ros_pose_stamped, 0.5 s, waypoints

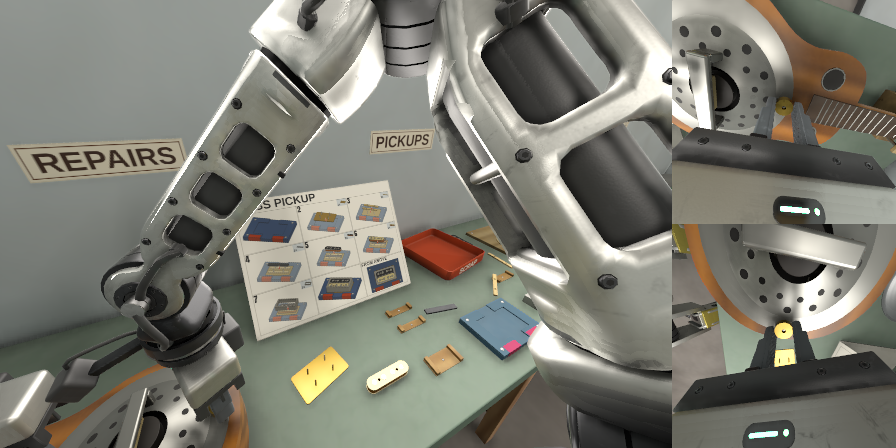R 335 -5 102, 0 0 -100, 96 27 0, 24. L 358 170 102, 0 0 -100, 11 99 0, 23. Base. Camera 117 -49 441, 75 -48 -45, -54 -84 0
right_pose: {position: {x: 0.3351, y: -0.0050, z: 0.1024}, orientation: {x: -0.603, y: -0.797, z: 0.001, w: 0.000}}
right_gripper: {position: 0.0236}
left_pose: {position: {x: 0.3578, y: 0.1702, z: 0.1024}, orientation: {x: -0.053, y: -0.999, z: 0.001, w: 0.001}}
left_gripper: {position: 0.0235}
base: {forward: 0.0000, left: 0.0000, turn_left: 0.000}

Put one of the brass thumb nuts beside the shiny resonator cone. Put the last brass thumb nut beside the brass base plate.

right_pose: {position: {x: 0.3356, y: -0.0042, z: 0.1024}, orientation: {x: -0.465, y: -0.885, z: 0.001, w: 0.000}}
right_gripper: {position: 0.0003}
left_pose: {position: {x: 0.3580, y: 0.1704, z: 0.1022}, orientation: {x: 0.106, y: -0.994, z: 0.001, w: 0.001}}
left_gripper: {position: 0.0001}
